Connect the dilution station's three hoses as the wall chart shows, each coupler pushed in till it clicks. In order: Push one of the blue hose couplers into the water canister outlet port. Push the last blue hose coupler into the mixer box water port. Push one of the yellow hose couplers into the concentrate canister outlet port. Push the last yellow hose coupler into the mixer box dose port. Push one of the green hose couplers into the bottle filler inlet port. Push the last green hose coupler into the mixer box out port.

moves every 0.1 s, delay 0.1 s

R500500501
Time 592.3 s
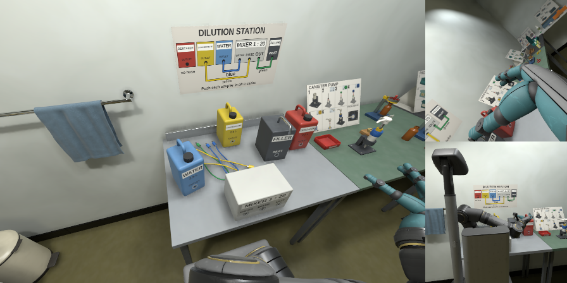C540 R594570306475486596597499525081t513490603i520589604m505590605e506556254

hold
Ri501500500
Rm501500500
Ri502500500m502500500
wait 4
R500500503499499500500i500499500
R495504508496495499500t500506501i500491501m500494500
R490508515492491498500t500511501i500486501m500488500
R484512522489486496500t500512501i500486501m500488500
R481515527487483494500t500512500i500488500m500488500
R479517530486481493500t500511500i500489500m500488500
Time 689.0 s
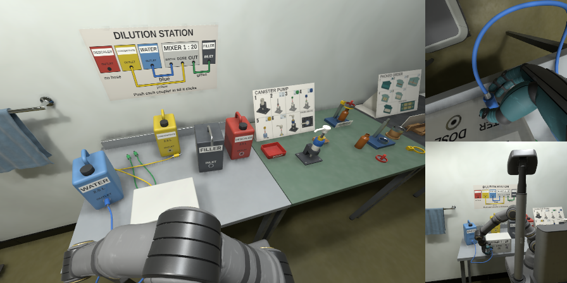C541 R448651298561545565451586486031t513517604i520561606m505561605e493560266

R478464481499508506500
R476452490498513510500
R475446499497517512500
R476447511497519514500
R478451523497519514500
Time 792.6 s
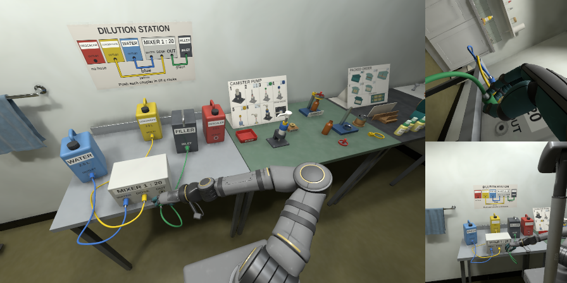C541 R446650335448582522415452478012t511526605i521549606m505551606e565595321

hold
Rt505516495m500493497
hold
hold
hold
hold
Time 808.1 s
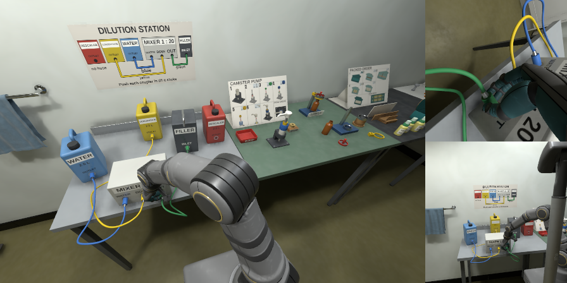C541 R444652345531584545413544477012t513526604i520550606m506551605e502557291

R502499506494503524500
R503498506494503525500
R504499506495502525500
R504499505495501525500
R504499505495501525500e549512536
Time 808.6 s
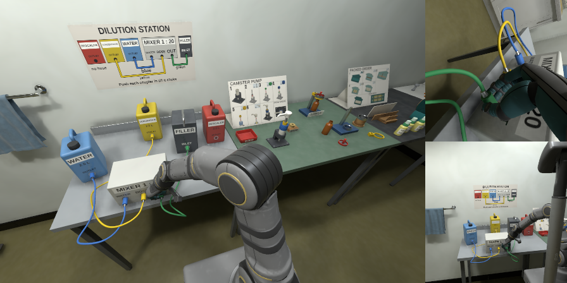C541 R447654342505593538403514478012t514526604i520550606m506551605e517558294

R504499505495500525500e558522542
R504499506494500526500
R504499506494500526500e580554552
R503497507495501526500e582568548
R502496507497501520500e563559534
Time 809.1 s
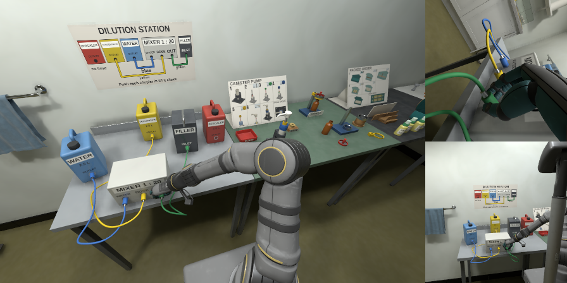C541 R448654342475592530404481478012t513526604i520550606m506552605e539566309

Re538539518
hold
hold
hold
hold
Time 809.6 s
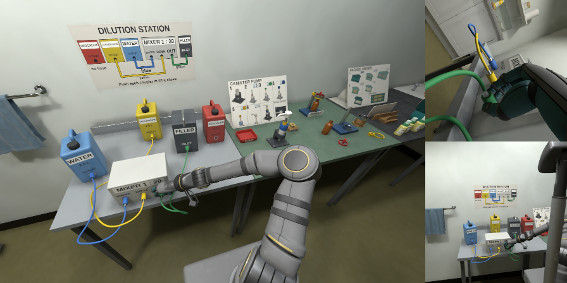C541 R444651347460587528409464480012t514526604i520550606m506551605e551578321

R498500502502500493500e482480493
R497501502504500485500
R496501502506500479500
R495501502507500476500
R495500502508501476500t503520493
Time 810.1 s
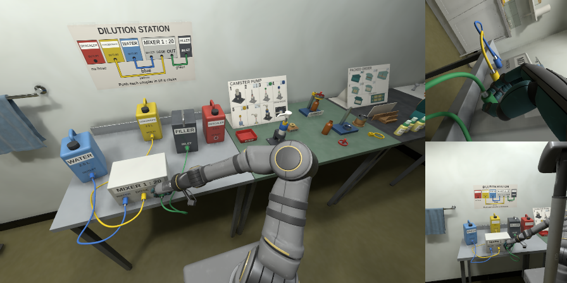C541 R444652347470590531405476479012t513526604i520550606m506551605e541569316

R495499503508501476500
R495498503508501476500
R495498504507501476500
R495498504507501475500t501521492m499494499
R496499504508501475500
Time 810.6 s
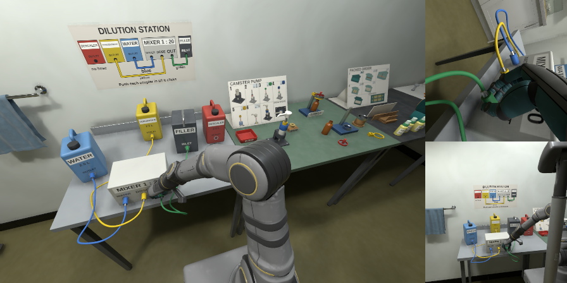C541 R447654343500592539403509478012t515525605i520550605m506550603e518558295

R496500504508501474500
R497500505508501476500
R498500506507501482500
R499500505505501489500
hold
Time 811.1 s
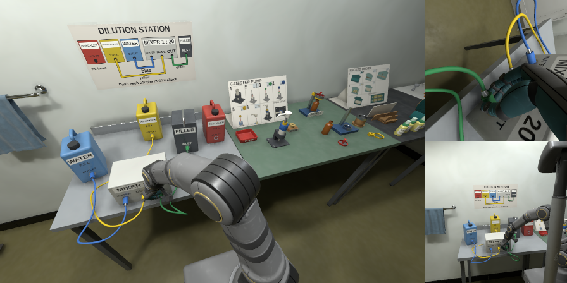C541 R447654344528584547411541480012t515525605i520550605m505550604e505559287

Rt499521492i498490496m500496498
hold
hold
R501499504498499507500
R502499504495497515500
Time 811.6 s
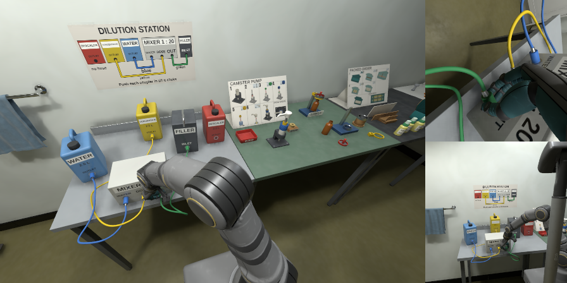C541 R447654344532581549413545481012t515526605i520550605m505550604e503560286

R504498504493496521500
R504498505492496523500t498521492m500495499
R504498505492497524500
R504498505492498524500
R503498506492499525500
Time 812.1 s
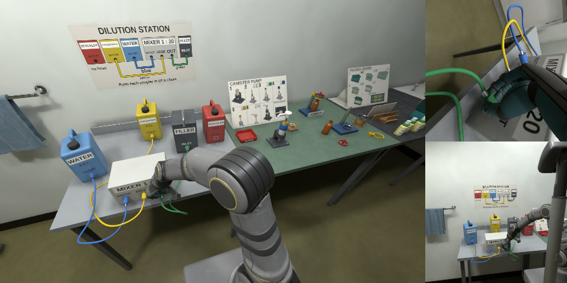C541 R447654344509590542406521474012t514526604i520550605m505551604e513558292

R503498506491500525500e537509529
R503498506491500525500
R502498506491500525500
R503499506491501525500
R502499506492501524500
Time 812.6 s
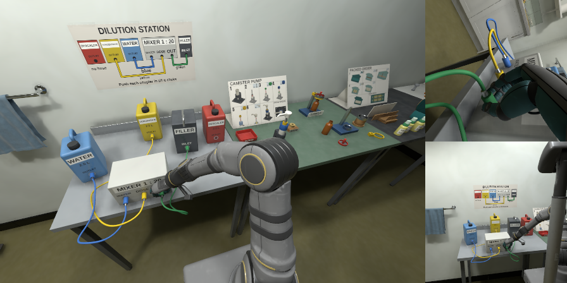C541 R448654344479593531404487473012t514526604i520551605m506551605e527561303

R501499505494501518500
R500499505497500511500
hold
hold
hold
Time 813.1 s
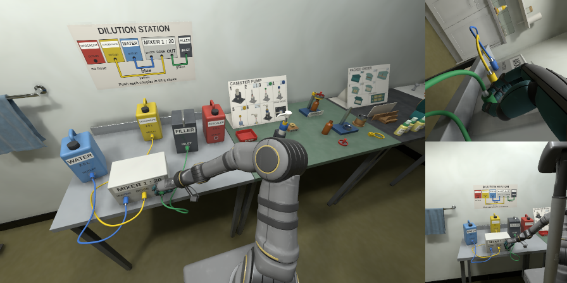C541 R444651349460588524409465476012t514526604i520551605m506551605e532564313

hold
R497500501502499493500
R496501501504499486500
R494501501506499480500
R494501501507499477500
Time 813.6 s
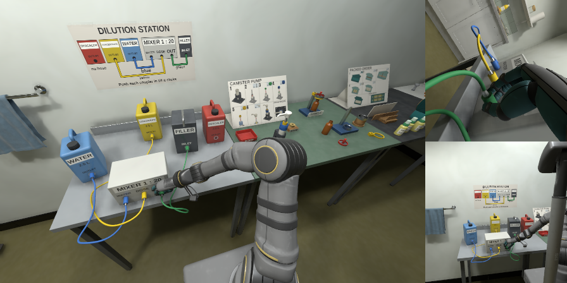C541 R444651348464590525408471475012t514526604i520551605m506551605e530563312

R494501502508499476500
R494500502508500475500
R493500502508500475500
R494500502508500475500
R494501502508500476500
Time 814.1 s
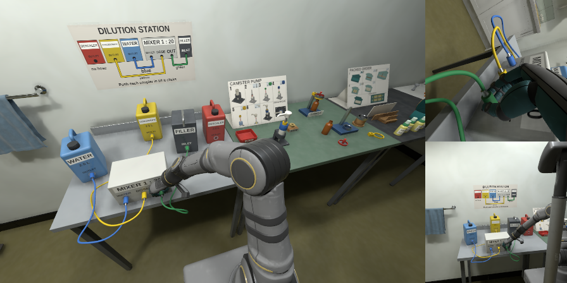C541 R447654345494594534404503472012t514526604i520550605m505550604e520559299

R494501503509500476500
R494501503509500475500
R495501503509500476500
R496500503507501482500
R497500503
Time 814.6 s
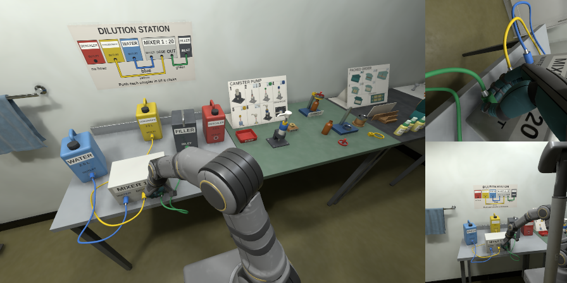C541 R446654345523587543411536474012t515525605i520549605m505550604e506560292

Rt497522492i499491497m499496499
hold
hold
hold
Rt497517495i498494498m500497499
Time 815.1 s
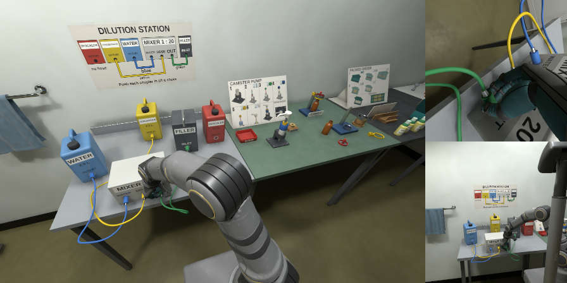C541 R446654345531583546414545476012t515525605i521549605m505550605e503561290

Rt499506499i499498500m500499500
Rt500499500i500501500m500501500
hold
Rt499499500i500502500m500502500
Rt499499499i500503500m500503500
Rt499498499i500504500m500504500
Rt499498499
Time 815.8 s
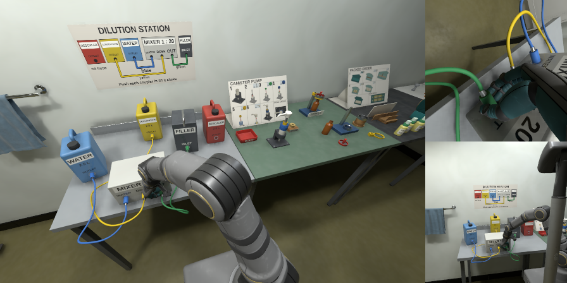C541 R442652349531583546414545476018t515521605i521552605m505552605e499559293

hold
hold
R501500500500499500500
R502499500500498500500t500501500
R503498498500496501500
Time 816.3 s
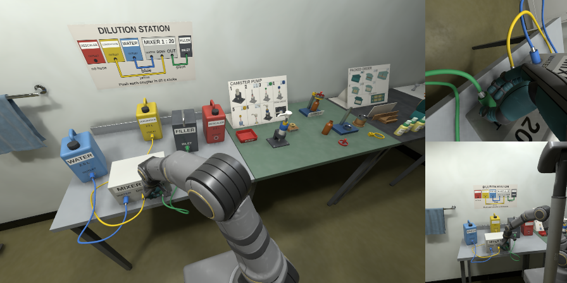C541 R442652349531583546414545476023t514519604i521555605m505555605e499559293

R503497497
R503497497t500501500i500502500
R503497498499499500500t499502500m500501500
R502498499i499501500
hold
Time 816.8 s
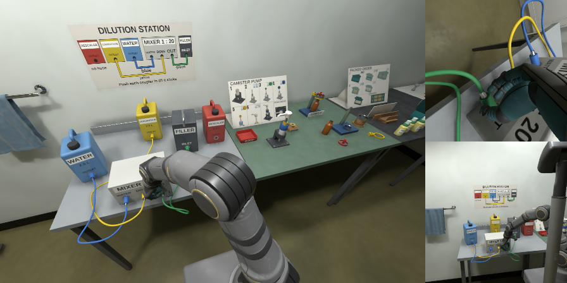C541 R443651348529583547415545473023t514521604i521556605m505556605e501558293

Rt499501500
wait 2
Rt499504500i500495500m501495500
hold
Rt500504500i500495500m500495500
Rt500499500i500495500m500495500
Rt500498500i500498500m500495500
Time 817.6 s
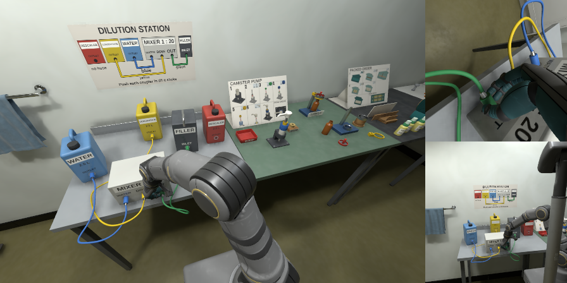C541 R443651348529584547415545473015t513524604i520552605m506552605e501558293

Rt500501500m500499500
Rt501510498i499496499m500498499
Rt502518495i498493498m499495497
Rt502522492i498490496m499492495
Rt502520493
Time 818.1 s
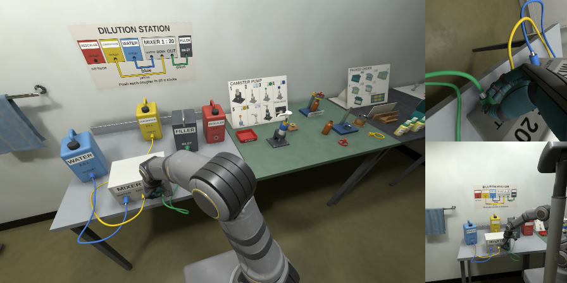C541 R443651348529584547415545473012t513525604i520550606m506550605e501558293

Rt502520493i498489496m500491496
hold
hold
Rm499491496
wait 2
R501500502497500507500
R502500503494501514500
R503500504492501520500
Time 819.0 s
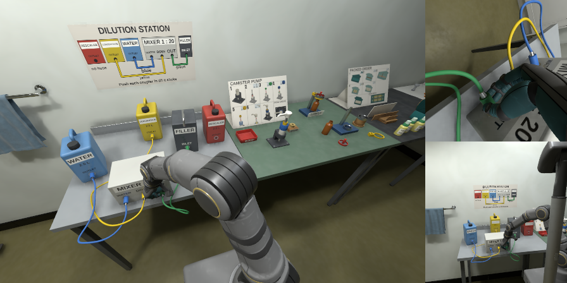C541 R443651348526585546414542472011t512526604i519550606m506549605e501558293

R503500504491501523500
R503500505491501524500
R503500505491501525500
R504500505492501525500
R504500505492501525500e531506523
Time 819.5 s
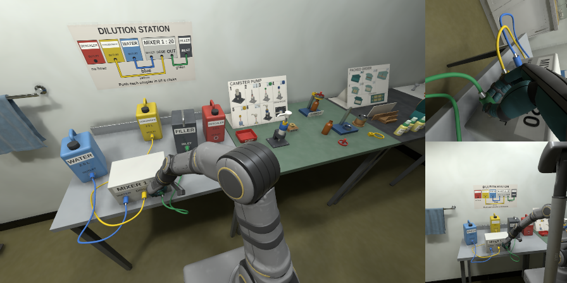C541 R447653345500594535405511470011t513526604i519550606m506549605e515559296

R504501505492501525500
R504501505492501526500
R503502505492501526500
R503502505492501526500
R503502506493501526500
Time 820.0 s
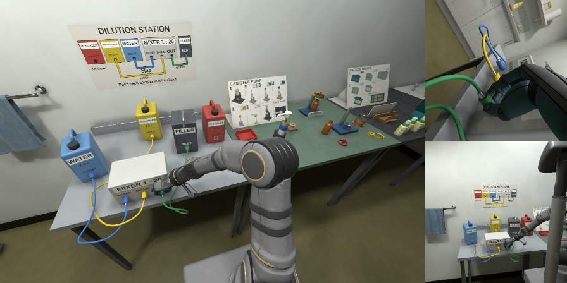C541 R448653345469592525407476472010t512527604i519549606m506549605e527562304

R502502506493501524500
R501502505495501518500t502514496i499492497m499493497
Rt501508498i500495498m499495498
Rt500503500i500497499m499497499
hold
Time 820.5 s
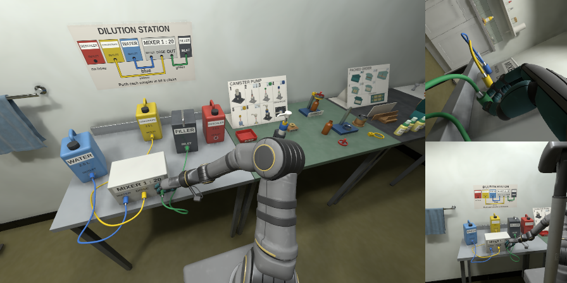C541 R448653346447583519416452475009t514528604i520549605m505549605e536568313

Rt498505499
Rm500498499
Rt499505498i500498499m500499499
Rt500502500i500499500m500499500
Rt500499500i500501500m500501500
Rt500498500i500501500
Rt501498500i500502500m500502500
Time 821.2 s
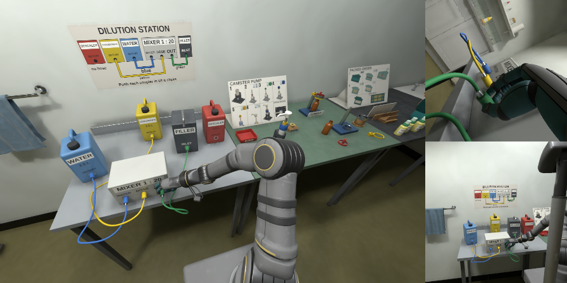C541 R444651350446582519416451476012t513525605i520550606m505549605e532567316

Rt501498500i500503500m500503500
Rt500496500i500506500m500507500
Rm500507501
hold
Rt499501500m500502500
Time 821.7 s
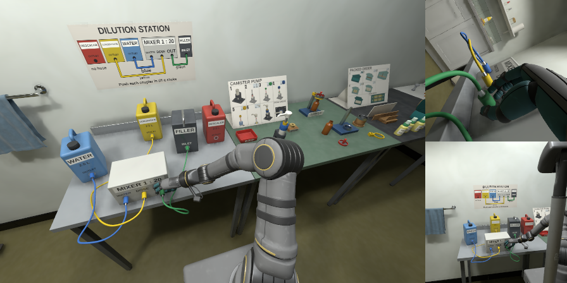C541 R444651350446582519416451476023t513520605i520556605m505556605e532567317

hold
R501500499501499501500m500499500
R501501498503499501500t500501500
R502501497
R502502497
hold
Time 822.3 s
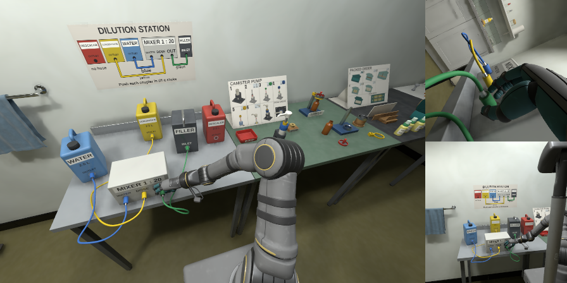C541 R444651349446581520417451474022t513522605i520557605m505556605e533567317

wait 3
R500499500
Rt500505500i500494500m500495500
hold
Rt500505500i500494500m500494500
Rt500499500i499494500m500494500
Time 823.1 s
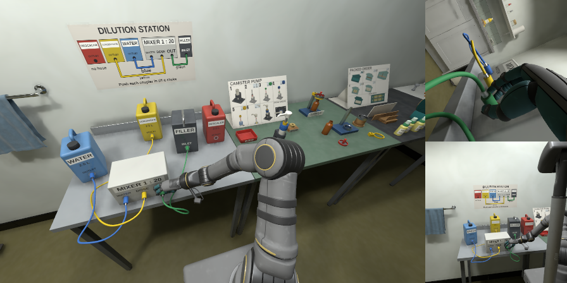C541 R444652348446581521417451474017t513524605i521553606m505553606e533567317

R500500500m500499500
Rt501512496i499495498m500495497
Rt502524492i498492496m500492495
Rt504531487i498489494m499488493
Rt504528488i498488495m499488494
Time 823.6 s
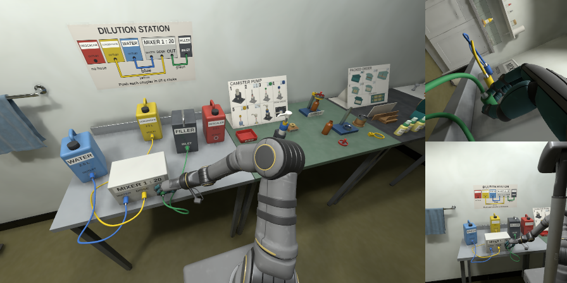C541 R444652348446581520417451474013t512525604i520549605m506550605e533567317

hold
Rt504527489
hold
hold
R499499501502500492500
R497499501504501485500
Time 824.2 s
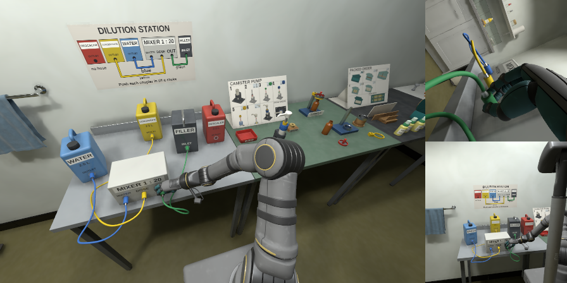C541 R444652348446581521417451474012t512526604i521550605m505551605e533567317

R495499501506502479500
R495500502507502477500
R495500502507502476500
R495500502507501475500
R495500502507501475500
